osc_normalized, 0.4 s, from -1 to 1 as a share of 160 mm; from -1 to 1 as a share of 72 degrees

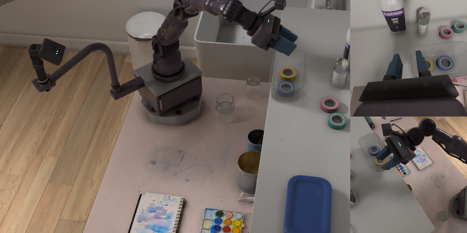R 551 85 617, 65 57 -50, 70 -71 11, 34. Camera 1468 -788 1639, -61 33 -72, 54 84 -8

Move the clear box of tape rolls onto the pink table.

[0.041, 0.037, -0.034, 0.000, 0.001, 0.007, 0.28]
